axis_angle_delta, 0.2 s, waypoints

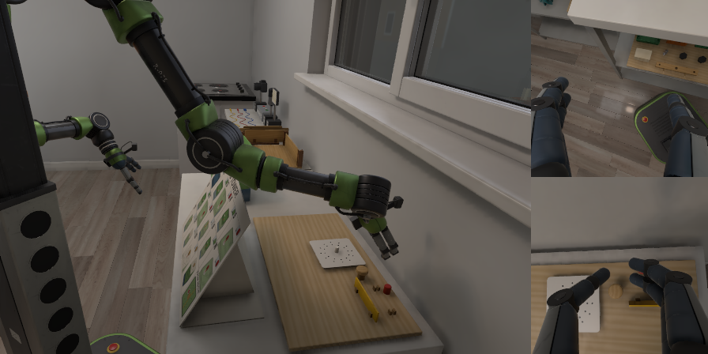R 363 -773 1001, 36 -36 -86, -73 -69 -2, 25, tips 0 -21 145, 12 21 146, -12 20 146. L 360 131 947, 51 -19 -84, -60 -77 -19, 126, tips 0 75 145, 12 -74 147, -12 -74 147. Base. Camera -433 -860 1513, 80 44 -41, 50 -86 5

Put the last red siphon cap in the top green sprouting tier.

right position: -1.2 -0.8 -0.9; rotation: 0.29 0.06 -0.96 12.5; gripper: 2.5; thumb: 0.0 0.0 0.0; index: 0.0 0.0 0.0; middle: 0.0 0.0 0.0
left position: 0.0 0.0 0.0; rotation: -1.00 0.08 -0.01 0.1
base: 0.0 0.0 0.0
